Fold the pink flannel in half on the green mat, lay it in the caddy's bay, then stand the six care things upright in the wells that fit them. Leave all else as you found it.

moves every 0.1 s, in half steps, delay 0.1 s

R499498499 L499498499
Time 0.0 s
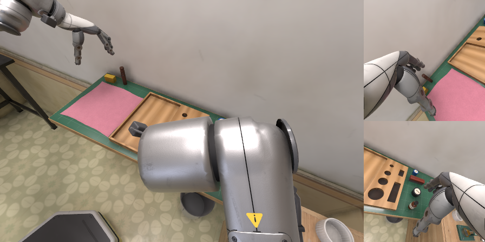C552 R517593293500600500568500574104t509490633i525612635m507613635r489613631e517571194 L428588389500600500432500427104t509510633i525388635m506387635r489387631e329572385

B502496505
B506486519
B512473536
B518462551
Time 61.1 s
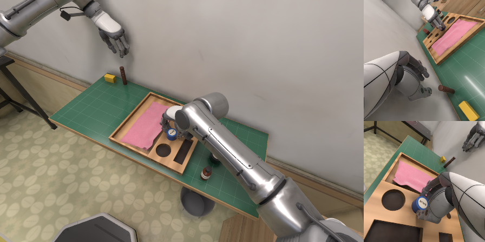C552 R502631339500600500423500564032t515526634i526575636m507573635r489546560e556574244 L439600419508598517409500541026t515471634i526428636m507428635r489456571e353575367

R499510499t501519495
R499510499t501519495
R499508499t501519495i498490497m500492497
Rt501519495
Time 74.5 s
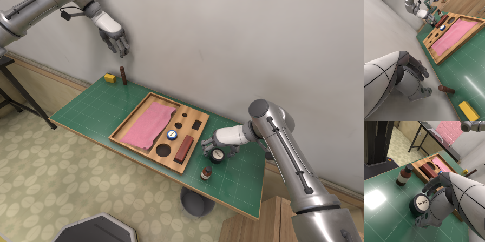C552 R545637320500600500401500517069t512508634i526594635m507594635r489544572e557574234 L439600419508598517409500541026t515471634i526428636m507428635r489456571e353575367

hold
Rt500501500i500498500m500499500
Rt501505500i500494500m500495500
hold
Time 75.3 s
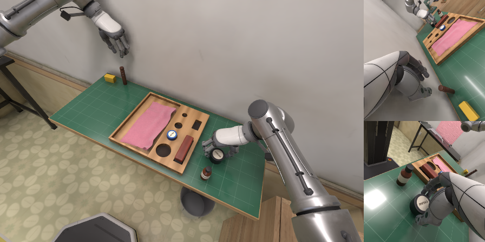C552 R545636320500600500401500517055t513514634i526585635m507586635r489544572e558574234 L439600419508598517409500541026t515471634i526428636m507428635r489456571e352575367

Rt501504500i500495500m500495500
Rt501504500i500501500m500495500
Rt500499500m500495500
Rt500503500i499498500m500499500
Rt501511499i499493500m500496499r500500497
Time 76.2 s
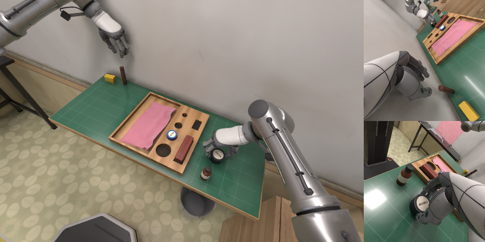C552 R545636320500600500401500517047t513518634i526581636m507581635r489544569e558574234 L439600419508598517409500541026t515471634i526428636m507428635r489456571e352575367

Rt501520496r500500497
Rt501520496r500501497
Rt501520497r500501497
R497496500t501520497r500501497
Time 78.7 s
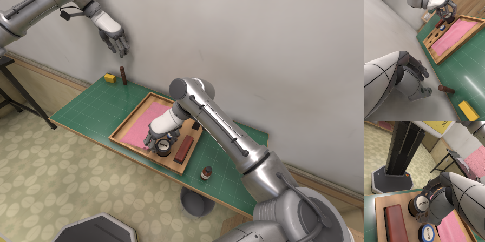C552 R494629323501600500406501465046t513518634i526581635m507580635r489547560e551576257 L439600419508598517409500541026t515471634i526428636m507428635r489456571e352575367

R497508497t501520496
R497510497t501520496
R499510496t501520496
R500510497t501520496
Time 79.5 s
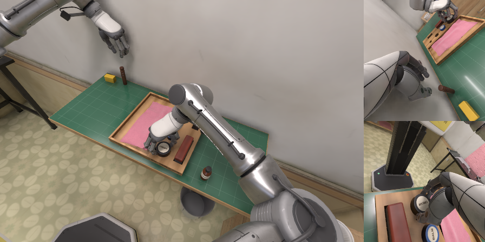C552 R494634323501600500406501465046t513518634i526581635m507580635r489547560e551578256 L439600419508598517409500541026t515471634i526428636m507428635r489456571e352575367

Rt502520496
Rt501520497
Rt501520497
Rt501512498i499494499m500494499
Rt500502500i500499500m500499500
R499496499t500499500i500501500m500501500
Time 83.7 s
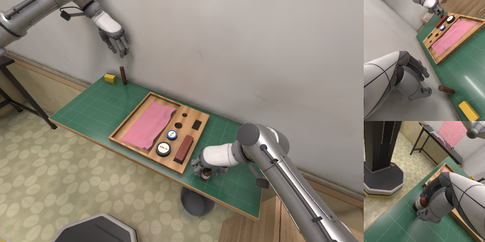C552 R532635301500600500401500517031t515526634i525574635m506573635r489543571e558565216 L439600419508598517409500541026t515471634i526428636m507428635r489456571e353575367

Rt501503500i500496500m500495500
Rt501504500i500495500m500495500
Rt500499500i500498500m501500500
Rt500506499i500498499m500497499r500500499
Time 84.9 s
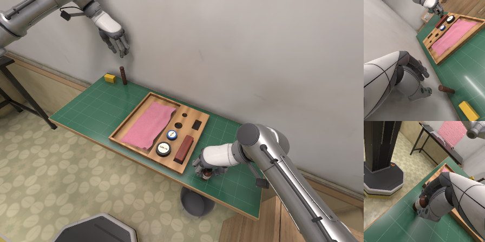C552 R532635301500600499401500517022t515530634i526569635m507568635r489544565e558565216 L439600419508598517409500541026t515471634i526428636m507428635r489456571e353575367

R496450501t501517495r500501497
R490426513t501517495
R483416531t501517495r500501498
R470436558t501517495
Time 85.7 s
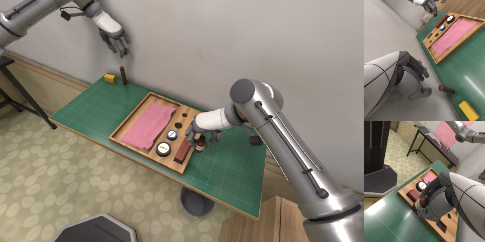C552 R523616321500600499401500517022t515530634i525569635m507568635r489547560e558564232 L439600419508598517409500541026t515471634i526428636m507428635r489456571e353575367

R452500593t501517495
R454500592t501517495
R456506589t501517495
R461522576t501517495
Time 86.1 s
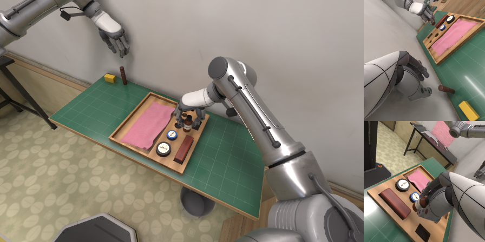C552 R513616341500600498401500517022t515530634i525569635m507568635r489547560e553568253 L439600419508598517409500541026t515471634i526428636m507428635r489456571e352575367

R469540559t501517495
R483546534t501517495
R493542513t501517495e490520513
R500524500t501517495
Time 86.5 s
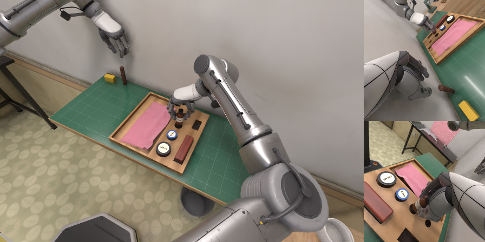C552 R508624353500600499401500517022t515530634i525569635m507568635r489547560e547574266 L439600419508598517409500541026t515471634i526428636m507428635r489456571e352575367

R499508496503500500500t501517495
Rt501517495
Rt501517495
Rt501517495
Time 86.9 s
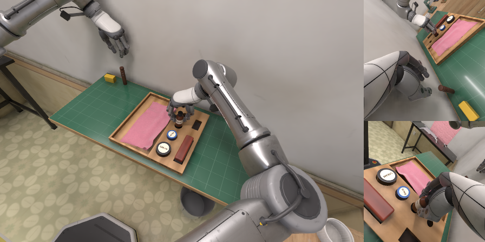C552 R508627353500600500401500517022t515530634i525569635m507568635r489547560e547575266 L439600419508598517409500541026t515471634i526428636m507428635r489456571e352575367

Rt501517495
R501498499t501517495
Rt501517495
R500498497t501517495
Rt501517495
Rt501517495
Rt501517495
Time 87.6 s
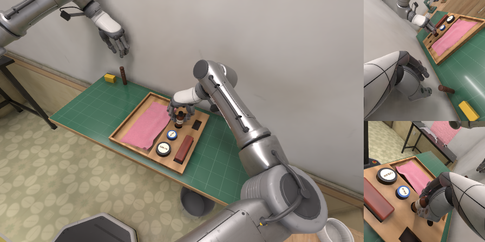C552 R508627353500600500401500517022t515530634i525569635m507568635r489547560e547575266 L439600419508598517409500541026t515471634i526428636m507428635r489456571e352575367

R497500497t501517495
R496504499t501517495
R494508497t501517495
R496508499t501517495
R497508497t501517495
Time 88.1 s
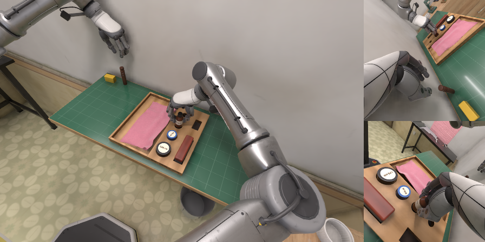C552 R508628353500600500401500517022t515530634i525569635m507568635r489547560e547575266 L439600419508598517409500541026t515471634i526428636m507428635r489456571e352575367

R499510499t501517495
R499510499t501517495
R499510499t501517495
R499510496t501517495
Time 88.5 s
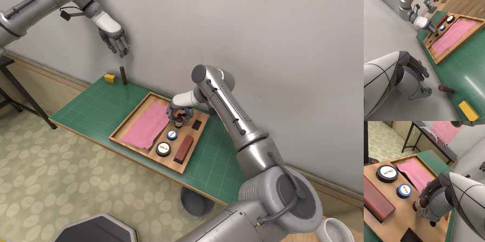C552 R508631353500600500401500517022t515530634i525569635m507568635r489547560e547577266 L439600419508598517409500541026t515471634i526428636m507428635r489456571e352575367

R499508496t501517495
Rt501517495
Rt501517495
R499498499t501517495
Rt501517495
Rt500511497i499494499m500494498 L499502499t500503500i500497500m500497500
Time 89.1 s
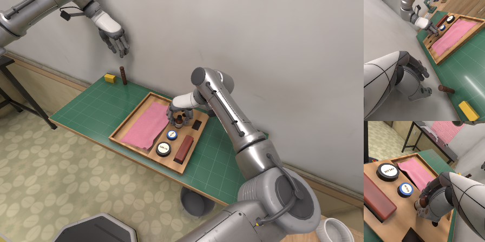C552 R508632353500600500401500517022t515530634i525569635m507568635r489547560e547578266 L439600419508598517409500541026t515471634i526428636m507428635r489456571e352575367

R499496499t500503500i500499500m500499500 L499516499t499505500i500495500m500495500
R499494499t500499500i500501500m500501500 L499532499
R499492499 L497544500501500501500
R499486499i500501500m500501500 L497548500
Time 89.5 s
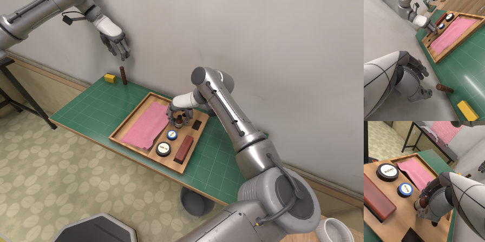C552 R508632353500600500401500517025t515528634i526570636m507569636r489547560e547578266 L439605420508598517409500541035t514475634i526424636m507424635r489456571e352577367

R499470499t500499500i500501500m500501500 L499538499
R501450496t500497500i500504500m500504500 L500526497
R508426491500504500500t499493500i500507500m500509500r500498504
R524412482500510500500t499495500r500497507e511452486 L499502496
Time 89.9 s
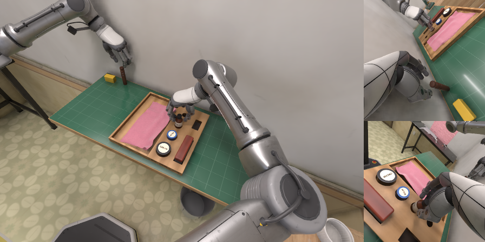C552 R508624352500600500402500517030t515527634i526573635m507572636r489547560e547575266 L439612420508598518409500541036t514475634i526423636m507423635r489456571e352581366

R547422467500518500500t500498500r500497507
R566440456500524500500m500501500r500499506
R582462449499528501500m500500499r500500504 L500496497
R588476446499532501500r500500503
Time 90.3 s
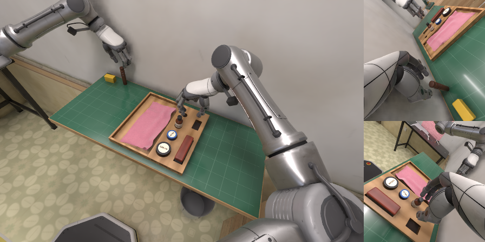C552 R519609345500600500405500531039t514523634i526578636m507579636r489544569e552566256 L439612420508598518409500541036t514475634i526423636m507423635r489456571e352582366

R589480445500532500500e521478428
R586480445500532500500e515474425
R585478446500532500500e511476435
R586480445499532499500e507480436
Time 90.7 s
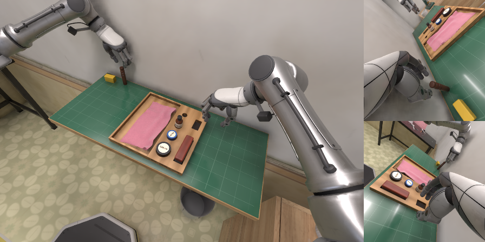C552 R539605334500600500416499553039t514523634i526578636m507579635r489543571e557561238 L439612420508598518409500541036t514475634i526423636m507423635r489456571e352582366

R588480446499532499500e504482442
R588480446500532500500e501482445
R586480445500532500500e498478448
R585480446499530499500
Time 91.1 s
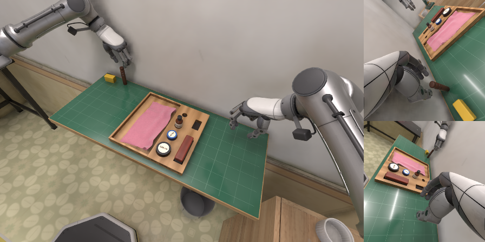C552 R558601322499600500431499572039t514523634i526578636m507579635r489543571e558556223 L439612420508598518409500541036t514475634i526423636m507423635r489456571e352582366

R585478446499530499500
R585478446501532499500
R585480446501532499500
R585480446499532499500
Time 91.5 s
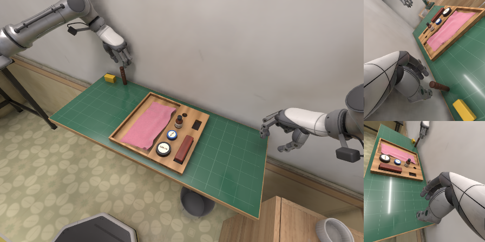C552 R577597311500600501450499586039t514523634i526578636m507579635r489543571e557551212 L439612420508598518409500541036t514475634i526423636m507423635r489456571e352582366

R582480449499530499500
R572480453499528499500
R555484462499522499500
R537490474500514497500
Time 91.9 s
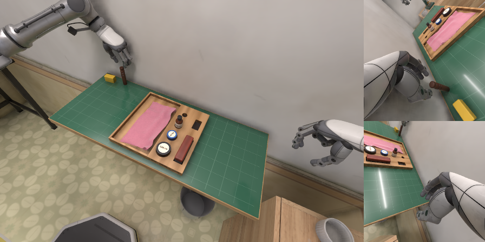C552 R594594300499600500469500595039t514523634i526578636m507579635r489543571e556549206 L439612420508598518409499541036t514475634i526423636m507423635r489456571e352582366

R516494487
R501496496
R497496500500500500500
hold
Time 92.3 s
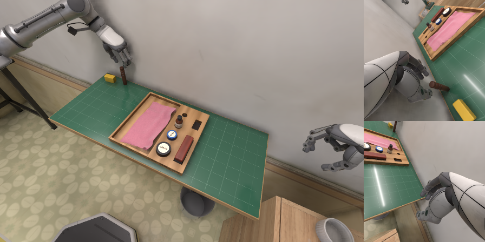C552 R598593298500600500473500596039t514523634i526578636m507579635r489543571e555548205 L439612420508598518409499541036t514475634i526423636m507423635r489456571e352582366

hold
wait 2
R493498499
hold
R496496499
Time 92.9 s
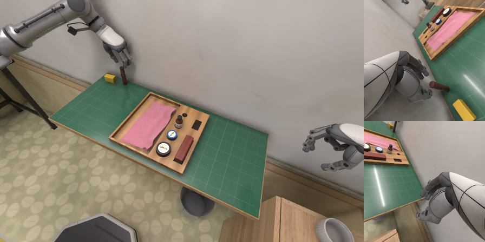C552 R598593298500600500473500596039t514523634i526578636m507579635r489543571e555548205 L439612420508598518409499541036t514475634i526423636m507423635r489456571e352582366

hold
hold
L496520499
L496540499499500499500e501516496
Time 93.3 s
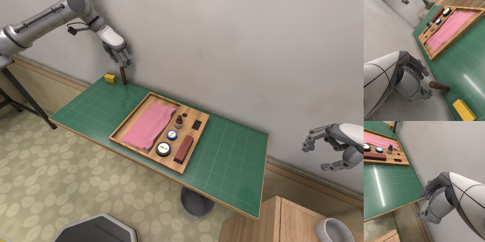C552 R598593298500600500473500596039t514523634i526578636m507579635r489543571e555548205 L439612420508598518409499541036t514475634i526423636m507423635r489456571e352582366

L496554499
L496556499
L497552497
L499540499
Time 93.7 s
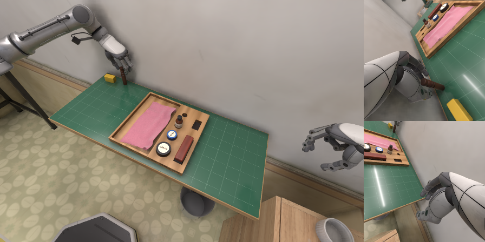C552 R598593298500600500473500596039t514523634i526578636m507579635r489543571e555548205 L439623420508598517409500541036t514475634i526423636m507423635r489456571e351587365

L499522499
hold
L496498499
hold
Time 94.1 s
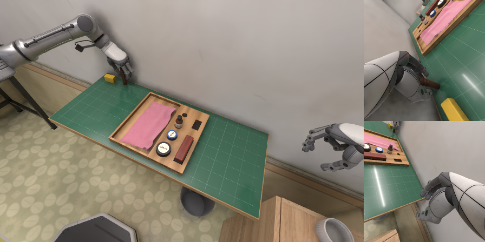C552 R598593298500600500473500596039t514523634i526578636m507579635r489543571e555548205 L439629420508598517409500542036t514475634i526423636m507423635r489456571e351590364

hold
hold
Lt501496500i500504500m500504500
Lt501495500i500506500m500505500
Li500506500m500505500
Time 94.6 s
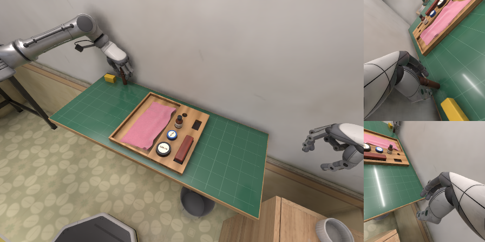C552 R598593298500600500473500596039t514523634i526578636m507579635r489543571e555548205 L439629420508598517409500541032t515474634i526425636m507425635r489456571e351590364

Lt501496500i500506500m500505500
Li500506500m500505500
Lt500497500i500506500m500505500
Lt500497501i500506500m500505500
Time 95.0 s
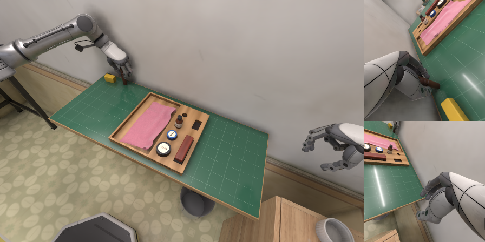C552 R598593298500600500473500596039t514523634i526578636m507579635r489543571e555548205 L439629420508598517409500541020t515469634i526433636m507432635r489456571e351590364

Lt501497501i500506500m500505500
Lt501496500m500505500
Lt500500499i500501499m500505500
Lm500506500
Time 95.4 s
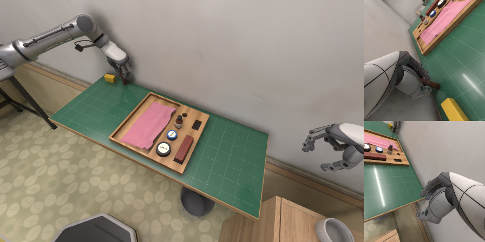C552 R598593298500600500473500596039t514523634i526578636m507579635r489543571e555548205 L439629420508598517409500541014t515468635i526437636m507437636r489456571e351590364

Lt501492498i499505498m500502498
Lt502483496i499508498m499503497r500500497
Lt502484497
Lt502485497i498509498m499505498r500500497
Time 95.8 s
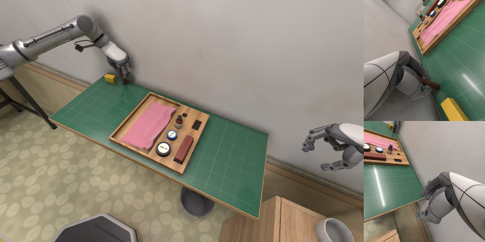C552 R598593298500600500473500596039t514523634i526578636m507579635r489543571e555548205 L439629420508598517409500541012t516466634i527438636m507438635r489456569e351590364

L497486497t501485496i497511497m500506498r500500497
L499464499t501485495i497511496r500500497
L507438493t501485495r500500497
L521420482t501485495r500499497
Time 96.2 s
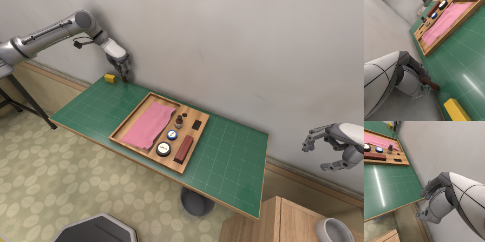C552 R598593298500600500473500596039t514523634i526578636m507579635r489543571e555548205 L439624420508598517409500541011t516465635i526438636m507439635r489456566e351588365

L542426466t501485495i497511496r500499497
L564452453t501485495r500499497
L579478443t501485496e547490501
L583492439t501485496r500499498
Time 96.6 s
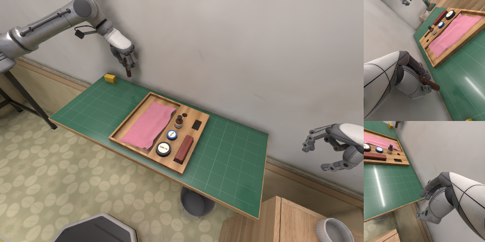C552 R598593298500600500473500596039t514523634i526578636m507579635r489543571e555548205 L451611412508598517409500541011t516466634i526438636m507439635r489455562e356583366

L583496439t501484495
L583496439t501485496m500504498r500498499
L583498439t501486496
L583498439t501485496
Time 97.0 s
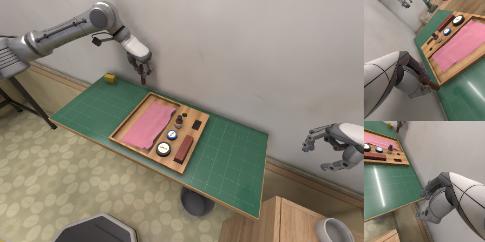C552 R598593298500600500473500596039t514523634i526578636m507579635r489543571e555548205 L469611399507598517409500541011t516466634i526438636m507439635r489453560e367582366

L583496439t501483495i497512496m500505498
L585498438t501486496i498511496m500504498
L583498439t501484495i498512495
L583498439t501482494i497513495m500506497
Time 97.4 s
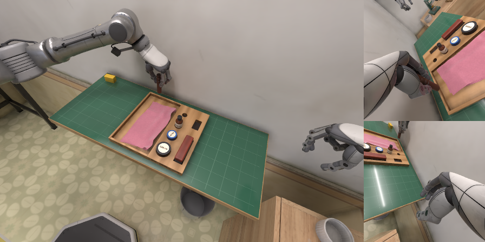C552 R598593298500600500473500596039t514523634i526578636m507579635r489543571e555548205 L488611386507598517409500541011t516466635i526438636m507439635r489453560e381583363

L582498438t501480494i497513495e575488476
L582498438t501480494
L575508445t501481494i497514495
L565526452t501481494
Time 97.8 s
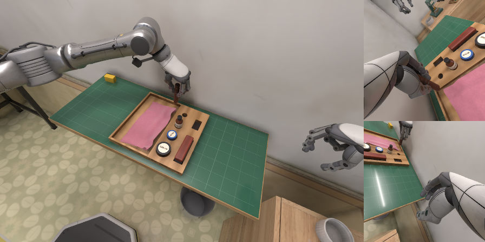C552 R598593298500600500473500596039t514523634i526578636m507579635r489543571e555548205 L507611373507598517409500541010t516465635i527438636m507439635r489453560e396580358

L545538466t501481494
L521542482t501481493
L503532494t501481494
L496514499t501481494i496514494
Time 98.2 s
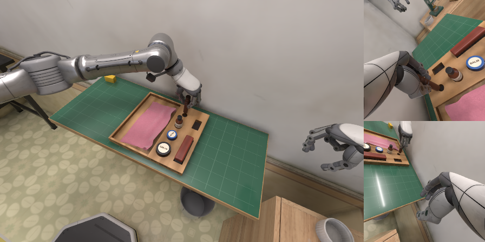C552 R598593298500600500473500596039t514523634i526578636m507579635r489543571e555548205 L515619367507598517409500541010t516465634i527439636m507439635r489453560e405583352

Lt501481494
Lt501481494
Lt501481494
Lt501481494
